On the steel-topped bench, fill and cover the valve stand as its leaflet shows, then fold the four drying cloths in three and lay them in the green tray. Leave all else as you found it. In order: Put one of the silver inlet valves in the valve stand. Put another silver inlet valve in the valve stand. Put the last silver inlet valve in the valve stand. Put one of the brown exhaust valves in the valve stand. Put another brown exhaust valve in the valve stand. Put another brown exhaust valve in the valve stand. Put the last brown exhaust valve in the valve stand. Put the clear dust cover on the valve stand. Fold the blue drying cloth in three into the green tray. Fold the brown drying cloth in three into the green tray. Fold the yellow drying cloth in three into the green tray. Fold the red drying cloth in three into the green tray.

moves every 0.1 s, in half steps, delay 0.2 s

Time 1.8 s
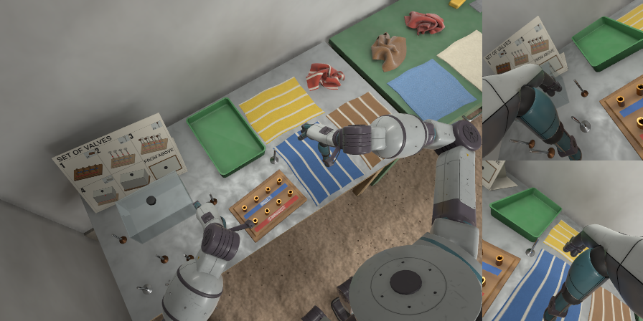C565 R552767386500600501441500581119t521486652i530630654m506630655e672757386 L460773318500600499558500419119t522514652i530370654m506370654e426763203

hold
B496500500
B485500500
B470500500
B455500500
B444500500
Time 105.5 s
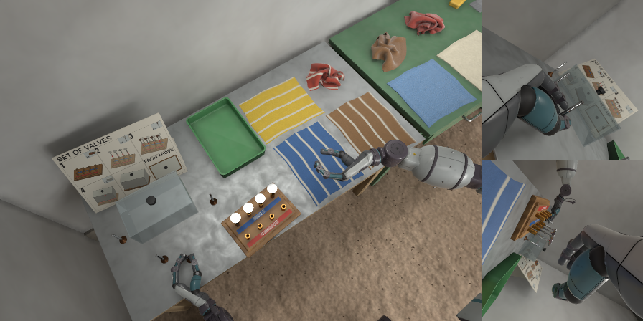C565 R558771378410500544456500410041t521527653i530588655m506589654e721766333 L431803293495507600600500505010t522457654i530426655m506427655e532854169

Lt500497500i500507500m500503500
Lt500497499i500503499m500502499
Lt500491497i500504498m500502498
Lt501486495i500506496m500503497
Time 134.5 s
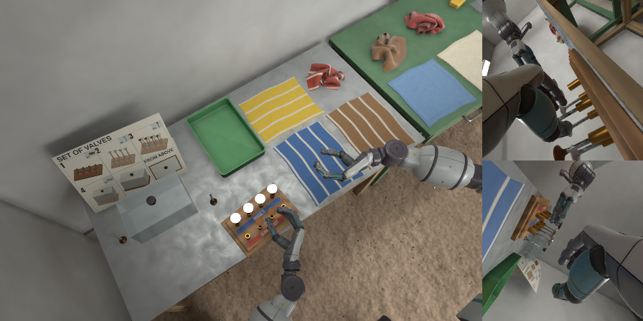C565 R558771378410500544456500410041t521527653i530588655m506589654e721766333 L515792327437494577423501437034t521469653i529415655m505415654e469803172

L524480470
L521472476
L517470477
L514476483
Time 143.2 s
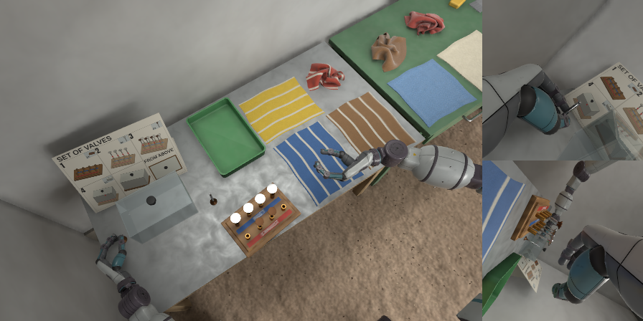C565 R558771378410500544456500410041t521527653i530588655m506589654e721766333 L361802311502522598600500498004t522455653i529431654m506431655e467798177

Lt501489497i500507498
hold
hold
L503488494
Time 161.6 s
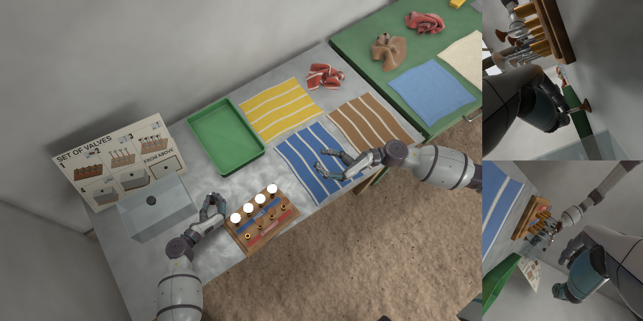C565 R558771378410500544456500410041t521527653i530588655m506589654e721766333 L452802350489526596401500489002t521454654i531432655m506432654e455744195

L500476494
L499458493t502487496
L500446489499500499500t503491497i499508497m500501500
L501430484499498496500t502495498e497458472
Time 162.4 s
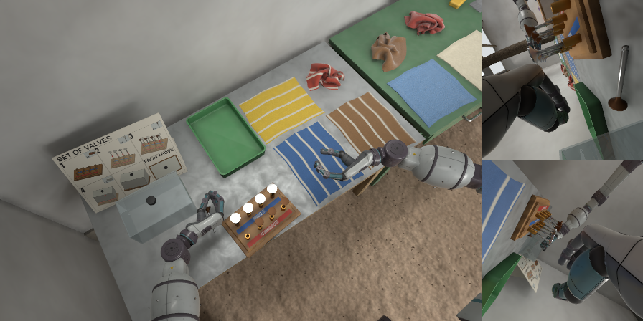C565 R558771378410500544456500410041t521527653i530588655m506589654e721766333 L452784346489527596401505487000t520448652i530436654m506434653e454733187

Lt502491497i500508497m500502500
L499502501t502495499i500505498m500501500
Lt501500500i500502499m500499501
hold
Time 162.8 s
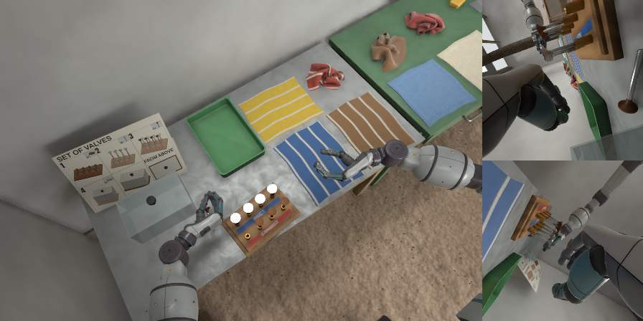C565 R558771378410500544456500410041t521527653i530588655m506589654e721766333 L452783345489528595401506487000t520448652i530436655m506435653e454733186

L500500497496500499500t501502500i500499500m500497501
L499500496489498497500t501508500i500491501m500492501
L499496496479498496500t501514500i500486501m500487500
L500496494469496494500t501514500i500485500m500487500
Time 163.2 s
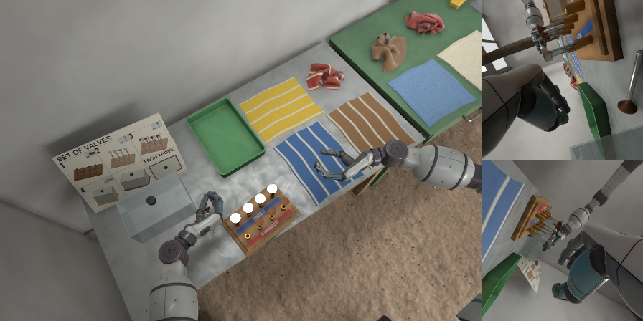C565 R558771378410500544456500410041t521527653i530588655m506589654e721766333 L451783344489531594401507486000t520451653i530434655m506432654e454731187

L499494493465496493500
L497496492463496494500i500496499e514440528
L496498493463496494500t500501501i500499500e516448530
L494498494462494493500e516458530
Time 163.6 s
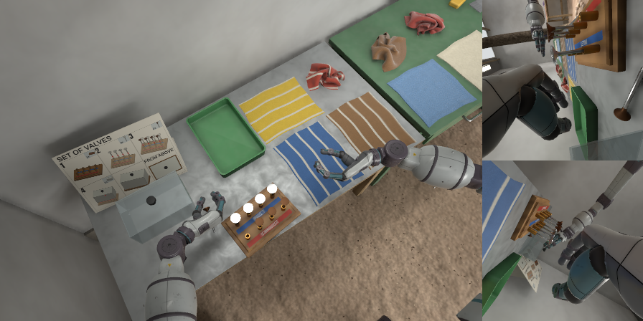C565 R558771378410500544456500410041t521527653i530588655m506589654e721766333 L451783342489551585402508482025t521465653i530419655m506419654e456719191

L496498493462494493500e516462538
L496498493462494493500e517466537
L496498496465496493500e517474540
L494502494465496493500e517480545
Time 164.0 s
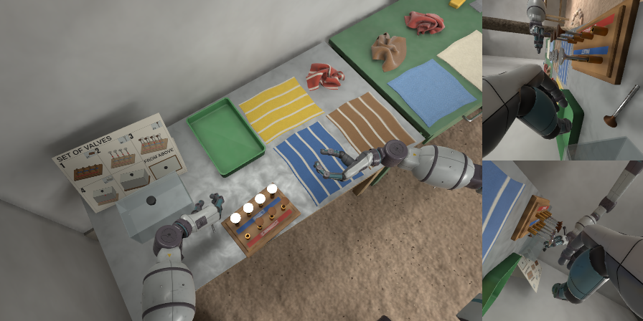C565 R558771378410500544456500410041t521527653i530588655m506589654e721766333 L450783340489572569403507477025t521465654i530419655m506419654e459712197

L494510494463496494500e516492547
L496518496463496494500e516500549
L496528496463494494500e513512555
L496534496465494493500e513520555
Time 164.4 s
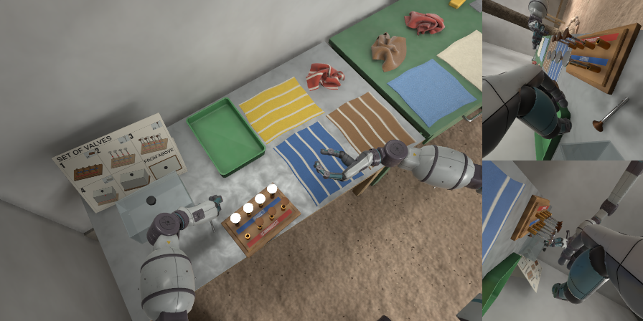C565 R558771378410500544456500410041t521527653i530588655m506589654e721766333 L449786338491587549404505472025t521465654i530419655m506419654e462710206

L496540496463494492500e516528558
L496542496465496493500e516534564
L496544499466496494500e516544564
L496550496467496496500e514550559
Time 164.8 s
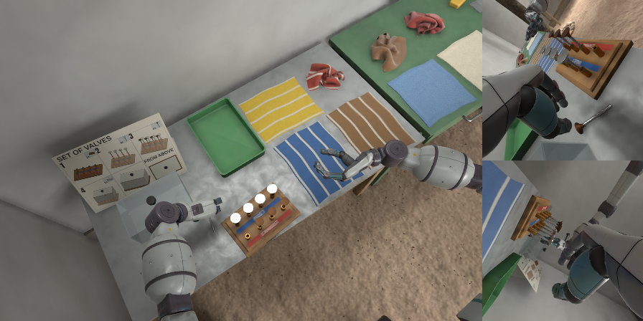C565 R558771378410500544456500410041t521527653i530588655m506589654e721766333 L448793336495596526405503468025t521465654i530419655m506419654e465715218

L496550496473496496500e517544548
L499542499483498497500e513532532
L500530500
L500526497494500500500
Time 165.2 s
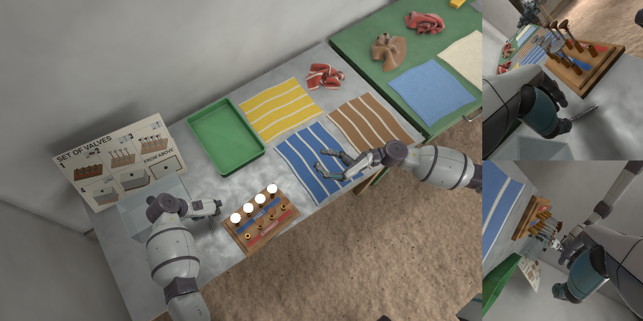C565 R558771378410500544456500410041t521527653i530588655m506589654e721766333 L448803335498600508406500466025t521465654i530419655m506419654e468724228

L499514499
hold
hold
hold
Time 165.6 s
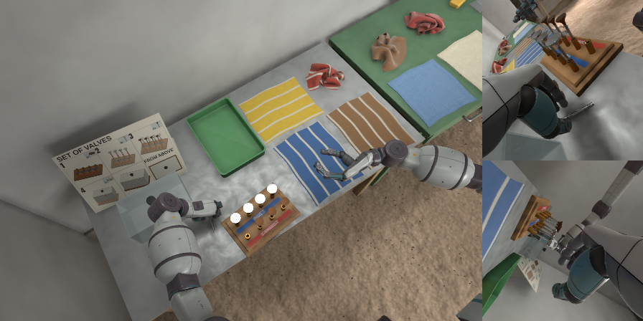C565 R558771378410500544456500410041t521527653i530588655m506589654e721766333 L448806334498600505406500466025t521465654i530419655m506419654e468726229

hold
hold
L500504503
L500506503
L501508501
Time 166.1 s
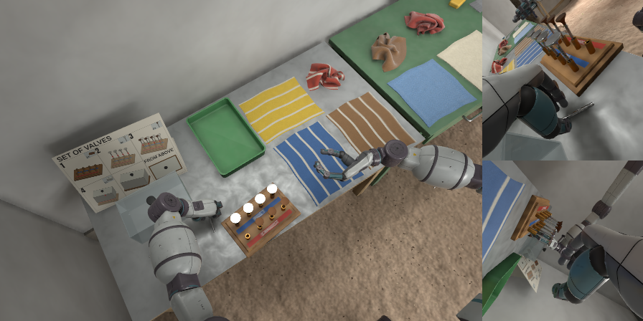C565 R558771378410500544456500410041t521527653i530588655m506589654e721766333 L448806334498600506406500466025t521465654i530419655m506419654e468726230

L500508500
L500508500501498499500
L499508501
L499510501
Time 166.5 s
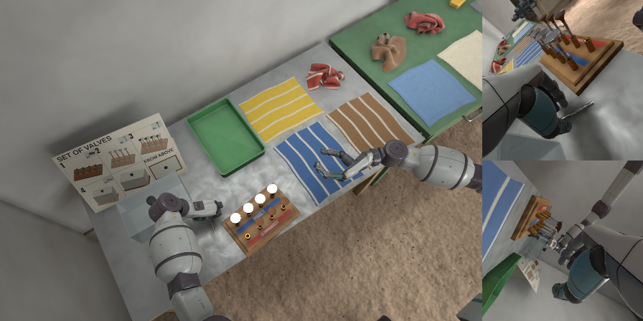C565 R558771378410500544456500410041t521527653i530588655m506589654e721766333 L448808335498600506406500465025t521465654i530419655m506419654e468727230

L500510500
L500510500
L500508500
L500508500
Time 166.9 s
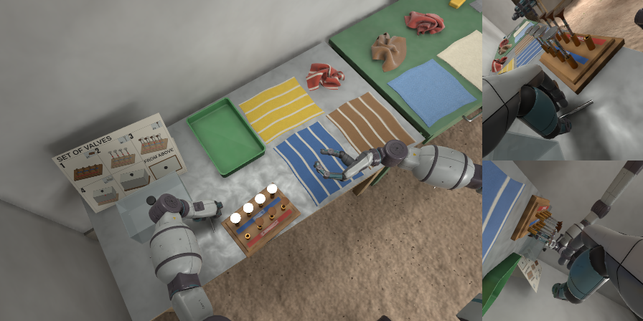C565 R558771378410500544456500410041t521527653i530588655m506589654e721766333 L448810335498600506406500465025t521465654i530419655m506419654e468728230

L500508500
L499508501
L499508501
L500500500
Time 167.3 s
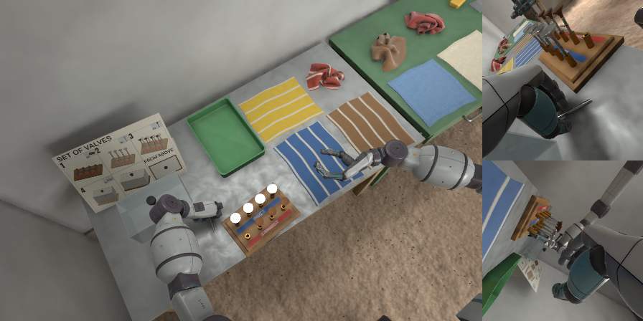C565 R558771378410500544456500410041t521527653i530588655m506589654e721766333 L448811335498600506406500465025t521465654i530419655m506419654e468729230

hold
hold
hold
hold
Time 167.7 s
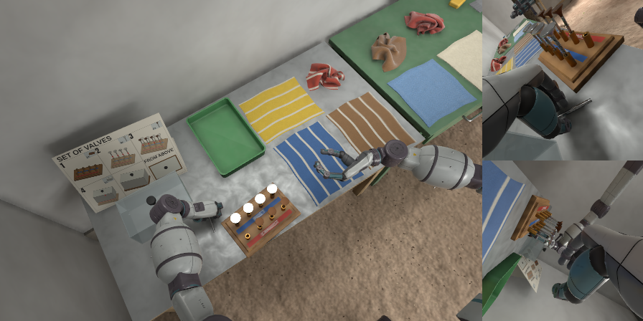C565 R558771378410500544456500410041t521527653i530588655m506589654e721766333 L448811335498600506406500465025t521465654i530419655m506419654e468729230

hold
hold
L500502500
L500504500
L500506500t500500499
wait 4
Lt500501501i500501500m500501500
Lt500497501i500504500m500504500
Li500505500m500505500
L499506501t500495500i500505500m500505500
Lt500494500i500505500m500505500
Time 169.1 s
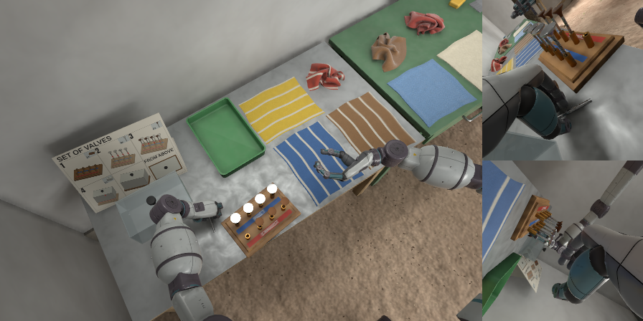C565 R558771378410500544456500410041t521527653i530588655m506589654e721766333 L448811335498600506406500465021t521464654i530423655m506422655e468730230

L501506501t500493500i500505500m500505500
Li500506500m500505500
L500504500t500493500i500506500m500505500
Lt500493499i500506500m500505500
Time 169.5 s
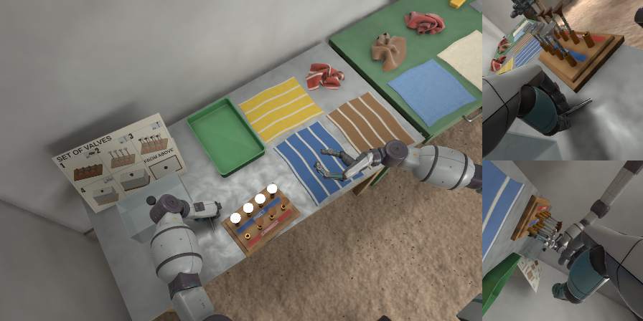C565 R558771378410500544456500410041t521527653i530588655m506589654e721766333 L448811335498600506406500465010t521459654i530428655m506428655e468729230

Lt500492499i500506500m500505500
L500506500t501496499i500503499m500501500
Lt501491497i500504497m500501498
Lt502486496i500507497m500502498
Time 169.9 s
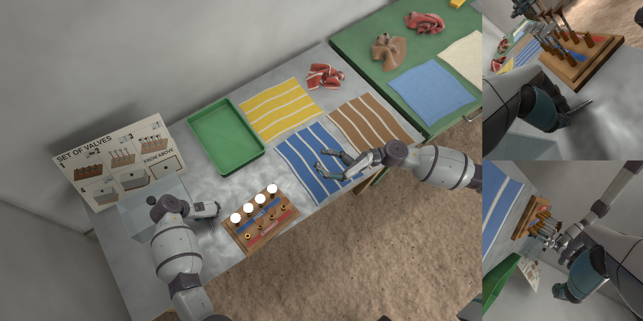C565 R558771378410500544456500410041t521527653i530588655m506589654e721766333 L448811335498600506406500465004t521456654i530432656m506432655e468729230

Lt502485495i499508497m500504498
hold
hold
hold
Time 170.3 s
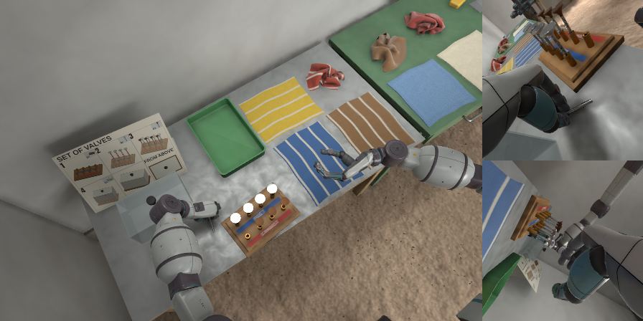C565 R558771378410500544456500410041t521527653i530588655m506589654e721766333 L448811335498600506406500465003t521455654i530432655m506431655e468729230

L500500500
hold
L501498501
L501494501
L501490501
L500490500
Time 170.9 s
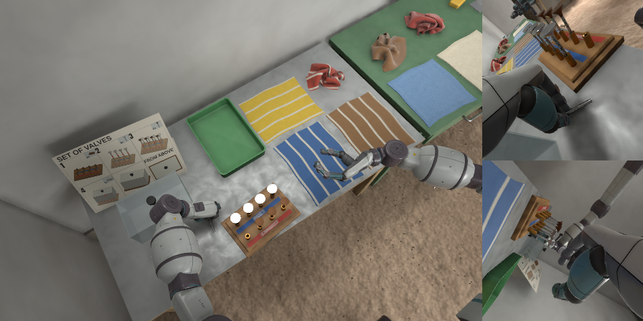C565 R558771378410500544456500410041t521527653i530588655m506589654e721766333 L448811335498600506406500465003t521455653i529432655m506431655e468729230

L500490500
L500490500
hold
hold
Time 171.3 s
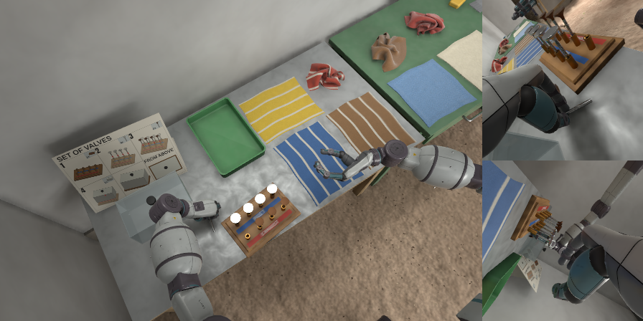C565 R558771378410500544456500410041t521527653i530588655m506589654e721766333 L448809335498600506406500465003t521455653i529432655m506431655e468728230

hold
L499492499503500500500
L499484496504500501500
L499472490506500503500
L501464487508502503500
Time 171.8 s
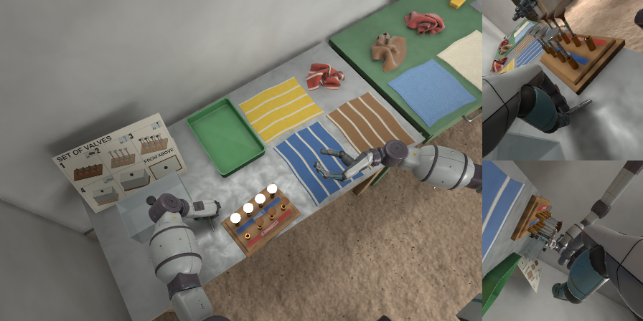C565 R558771378410500544456500410041t521527653i530588655m506589654e721766333 L448808335498600507406501465003t521455653i529432655m506431655e468727228

L501452482514502503500
L503448477518500504500
L506448472524500507500
L508456469530502510500
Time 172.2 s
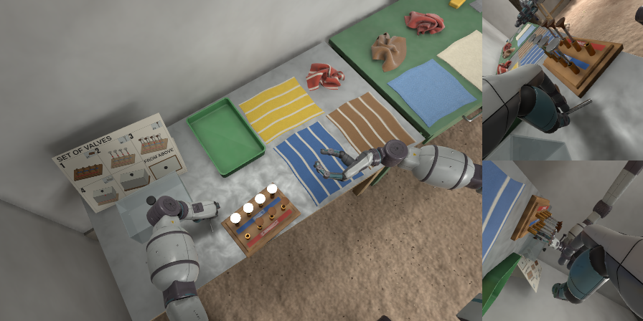C565 R558771378410500544456500410041t521527653i530588655m506589654e721766333 L448800332496599514406501466003t521455653i529432655m506431655e464721218

L513462467533502510500t501487496m500505497
L511466469533502510500e477484398
L513468470531502508500
L513472470531502508500
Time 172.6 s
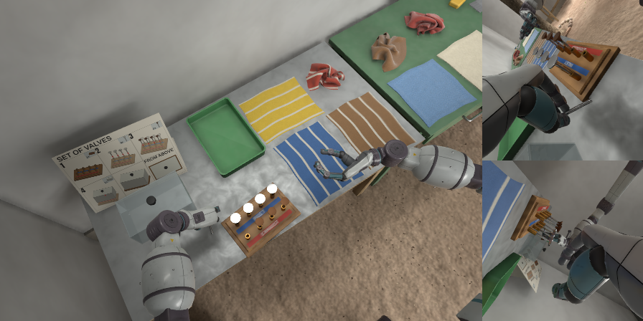C565 R558771378410500544456500410041t521527653i530588655m506589654e721766333 L450792327489593534406501466003t521455653i529432655m506431654e458716197

L513472470533502507500
L514472469534502508500
L517474469533502510500
L523476472533504510500
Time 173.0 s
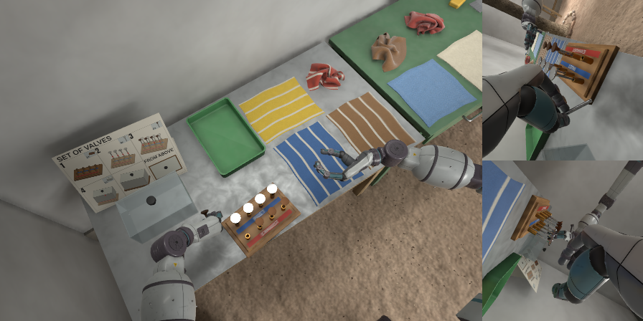C565 R558771378410500544456500410041t521527653i530588655m506589654e721767333 L452785322483583553405502467003t521455653i529432655m506431654e455718179

L530480473531504508500
L535484473531502508500
L538486473533502510500i500509496
L540486472534502508500
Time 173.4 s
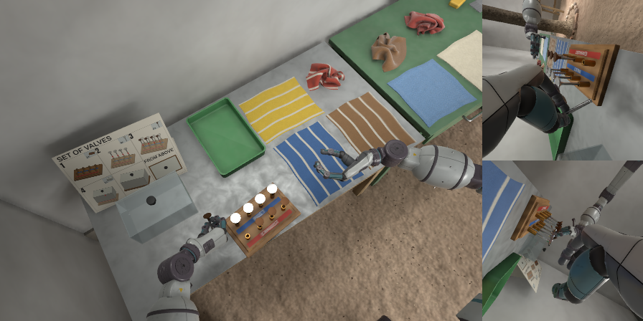C565 R558771378410500544456500410041t521527653i530588655m506589654e721767333 L457780318479568570405502469003t521455653i529432655m506431654e455723163

L540486472534502508500
L541488473533502510500
L544488476533504510500
L545490477533504510500
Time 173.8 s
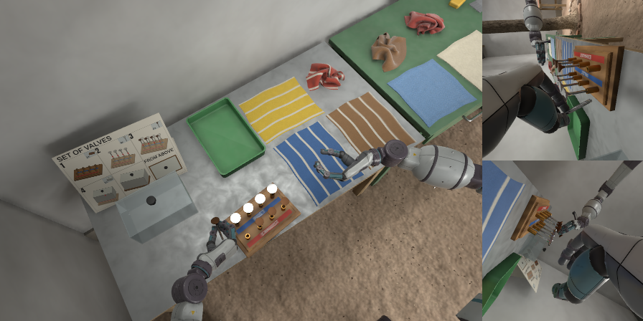C565 R558771378410500544456500410041t521527653i530588655m506589654e721767333 L465776313475549584405502470003t521455653i529432654m506431654e455732149

L547494482533502510500
L551498486531502508500e508554469
L551504491527502507500e507550479
L547510498524502507500e504552487
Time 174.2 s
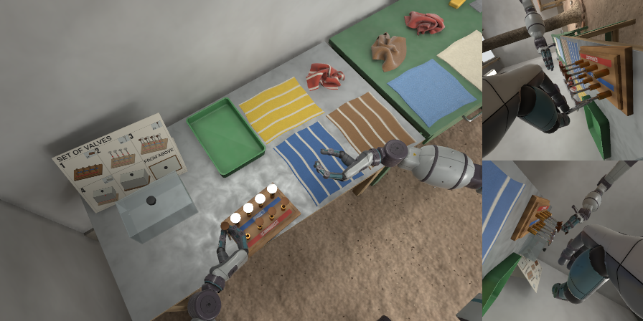C565 R558771378410500544456500410041t521527653i530588655m506589654e721766333 L474773309473527592404501472003t521455653i529432654m506431654e457742141

L542518503521502507500e503556494
L538522504518502507500
L534522506516502504500
L527526504511502503500
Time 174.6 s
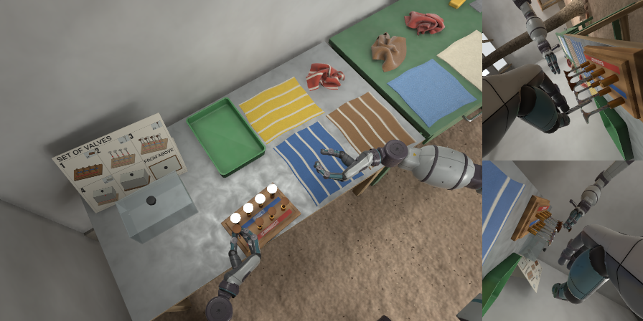C565 R558771378410500544456500410041t521527653i530588655m506589654e721766333 L483775309473512596404501473003t521455653i529432654m506431654e458752139

L518524504508500503500
L511520503506500503500
L507514501
hold
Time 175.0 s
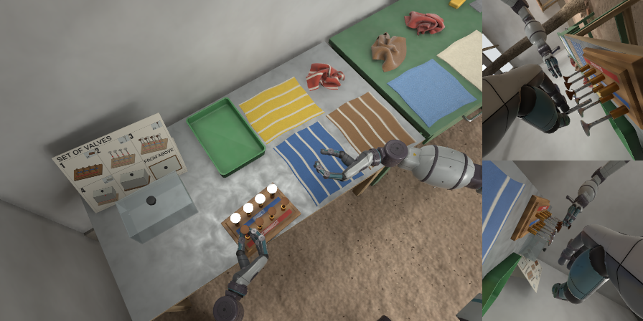C565 R558771378410500544456500410041t521527653i530588655m506589654e721766333 L488779310474504596404501474003t521455653i529432654m506431654e459762140

L501502501
hold
hold
hold
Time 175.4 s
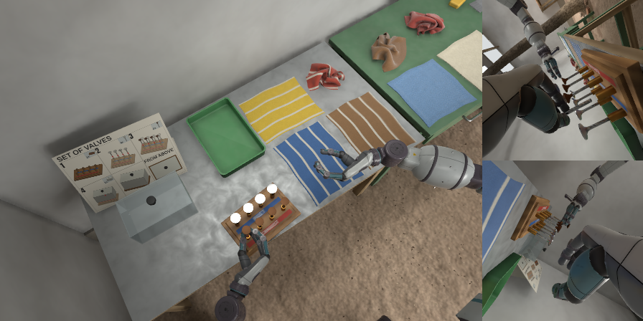C565 R558771378410500544456500410041t521527653i530588655m506589654e721766333 L489781310474503596403501474003t521455653i529432654m506431654e459763140

L500502500
L499506501
L499508501
L497508503
L499508501
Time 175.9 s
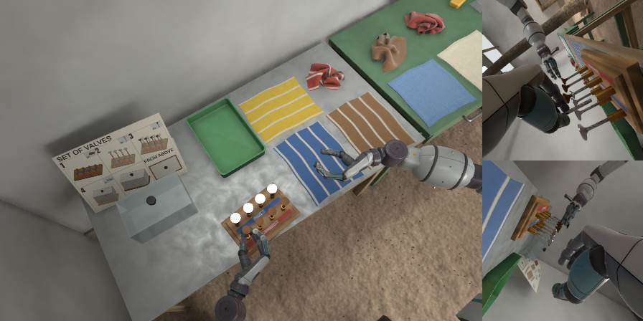C565 R558771378410500544456500410041t521527653i530588655m506589654e721767333 L488781310474504596403501474003t521455653i529432654m506431654e459764140

L500508500
L500508500
L500508500
L500510500
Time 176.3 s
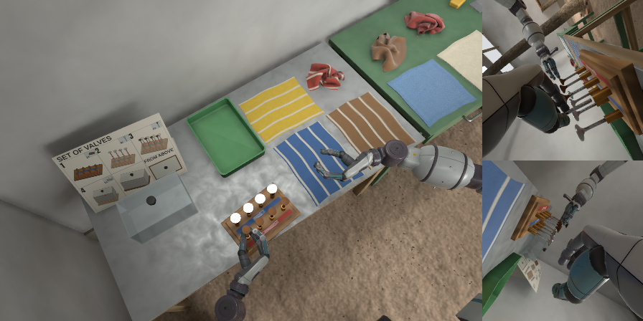C565 R558771378410500544456500410041t521527653i530588655m506589654e721766333 L488783310474503596403501474003t521455653i529432654m506431654e459765141

L500512500
L500512500
L500510500
L500510500
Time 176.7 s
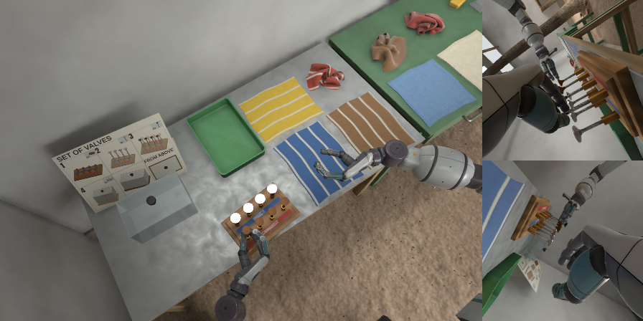C565 R558771378410500544456500410041t521527653i530588655m506589654e721766333 L488785311474504596403501474003t521455653i529432654m506431654e460767141

L500510500
L501512501
L501510501t500488496i500509497
L500510500
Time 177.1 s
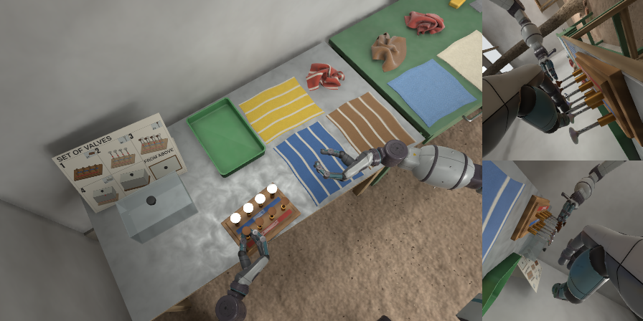C565 R558771378410500544456500410041t521527653i530588655m506589654e721766333 L488787310474503596403501474003t521455653i529432654m506431654e460768141

L500510500
L500510500
L500508500
hold
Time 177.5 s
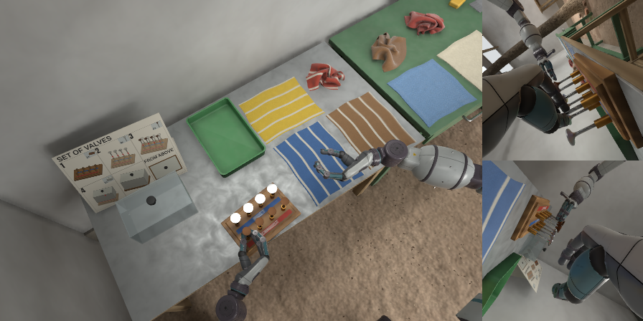C565 R558771378410500544456500410041t521527653i530588655m506589654e721766333 L488789311474504596403501474003t520455653i530432655m506431654e460770141

hold
hold
Lt500492498i500505498m500503499
Lt500499500i500501500m500501500
Lt500501500i500499500m500499500
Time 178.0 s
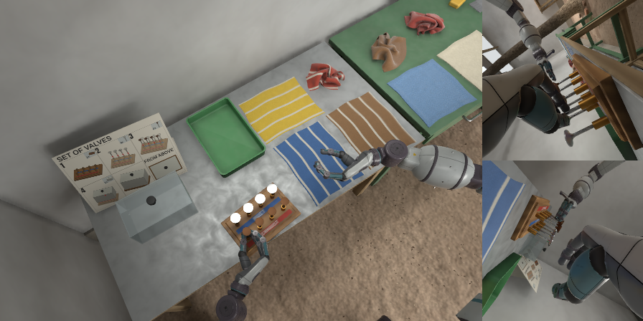C565 R558771378410500544456500410041t521527653i530588655m506589654e721766333 L488790311474503596403501474003t520455653i530432655m506431654e461770141

hold
Lt500500499i500499500m500499500
Lt500501500i500499500m500498500
Lt500504500i500496500m500496500
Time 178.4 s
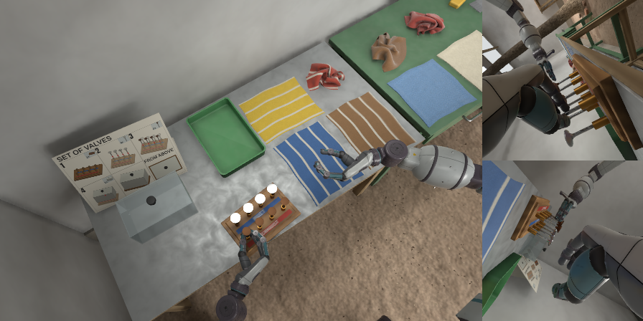C565 R558771378410500544456500410041t521527653i530588655m506589654e721766333 L488790311474503596403501474006t520457654i530430655m505430654e461770141

Lt500508500i500491500m500492500
Lt501509500i500489500m500490500
Lt501510500i500488500m500488500
Lt501508500i500490500m500491500
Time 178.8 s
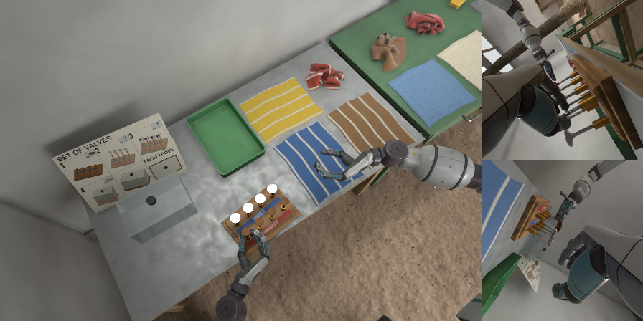C565 R558771378410500544456500410041t521527653i530588655m506589654e721766333 L488790311474503596403501474020t520463654i530423655m505422654e461770141

hold
hold
hold
hold
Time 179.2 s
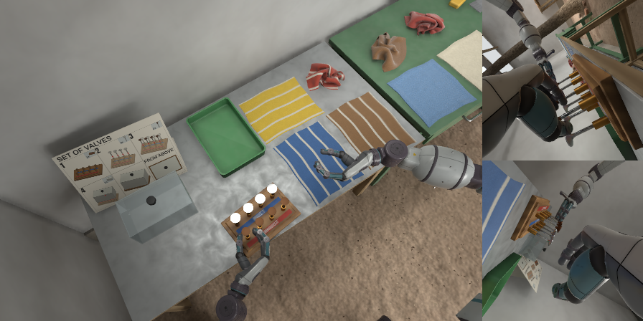C565 R558771378410500544456500410041t521527653i530588655m506589654e721767333 L488790311474503596403501474037t521471653i530413655m505413654e461770141

hold
L501500499
L503500494
L504498487
L506498477
L507498470
L510496465
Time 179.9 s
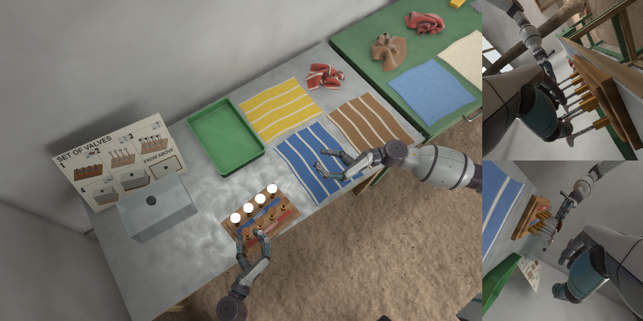C565 R558771378410500544456500410041t521527653i530588655m506589654e721767333 L489790309474503596403501474037t521471653i530413655m505413654e461770138

L510492462
L510484465
L508476466
L507470470
